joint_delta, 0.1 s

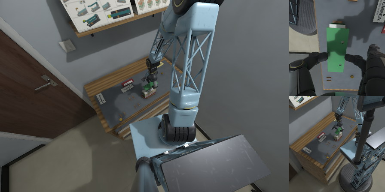R joints 16 30 13 130 -19 21 -6, 542 -41 965, 1 -1 -100, 95 32 0, 46, tips 0 -37 159, 30 105 173, 0 32 160, -30 97 176. Torso joints 602. Base. Camera 4 186 1736, 48 -14 -86, -28 -96 0

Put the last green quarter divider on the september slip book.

R486500500507503495512485t500504498i500504498m500494498r500500500 B500500500
